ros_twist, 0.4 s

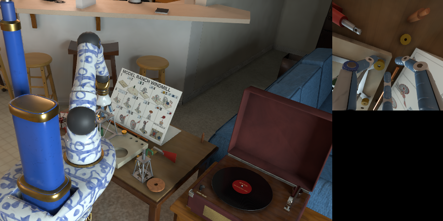R 494 190 57, -1 0 -100, 92 -39 -1, 44, tips 0 -35 148, 24 14 147, -24 13 146. Base. Camera -779 -643 1009, 81 30 -51, 39 -92 8

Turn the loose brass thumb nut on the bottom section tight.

twist: {linear: {x: -0.058, y: 0.036, z: 0.001}, angular: {x: 0.00, y: 0.00, z: 0.00}}
gripper: {position: 0.038}
thumb: {thumb_x: 0.000, thumb_y: 0.005, thumb_z: -0.001}
index: {index_x: 0.000, index_y: 0.000, index_z: 0.000}
middle: {middle_x: 0.000, middle_y: 0.000, middle_z: 0.000}
cmd_vel: {linear: {x: 0.000, y: 0.000}, angular: {z: 0.000}}
